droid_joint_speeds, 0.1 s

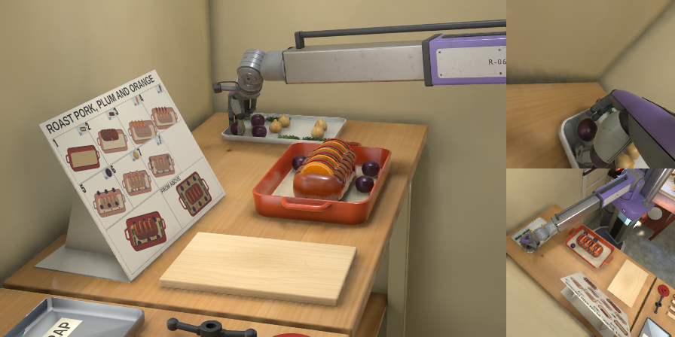R joints -2 83 313 -38 -56 61, 946 -50 28, 9 -9 -99, 71 -69 13, 50, tips 15 15 122, 23 80 123, 6 80 123, -9 31 79, -18 32 70. Torso joints 672. Base. Camera -222 1684 648, 51 -79 -33, -84 -54 -2

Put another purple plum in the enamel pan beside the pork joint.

[0.00, 0.00, 0.000, 0.00, 0.00, 0.00, 0.46, 0.000, 0.000, 0.000, 0.000, 0.000, 0.000, 0.000, 0.000, 0.000, 0.000, 0.000, 0.000, 0.000, 0.000, 0.000, 0.000, 0.000, 0.000, 0.00]
